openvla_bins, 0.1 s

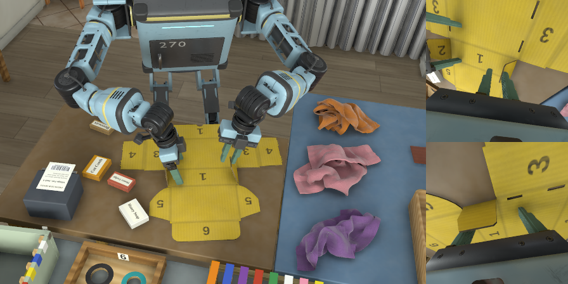R -102 80 1369, 23 69 69, -5 -70 71, 90. L 46 47 1325, -29 73 62, 95 16 25, 22. Camera 1033, 2 -71 -70

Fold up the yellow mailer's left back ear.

128 128 128 128 128 128 208 125 133 133 127 122 133 45
